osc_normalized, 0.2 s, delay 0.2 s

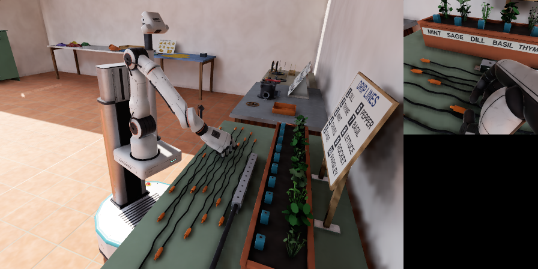R 469 203 821, -20 48 -86, 93 37 -1, 5, tips 24 48 154, 26 86 156, 9 62 105, -14 58 94, -31 56 85. Base. Camera 1108 -687 1420, -60 68 -43, 74 67 3

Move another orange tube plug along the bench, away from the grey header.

[-0.007, 0.037, -0.038, -0.004, -0.004, -0.003, 0.93, 0.000, 0.000, 0.000, 0.000, 0.000, 0.000, 0.000, 0.000, 0.000, 0.000, 0.000, 0.000, 0.000, 0.000, 0.000, 0.000, 0.000, 0.000]
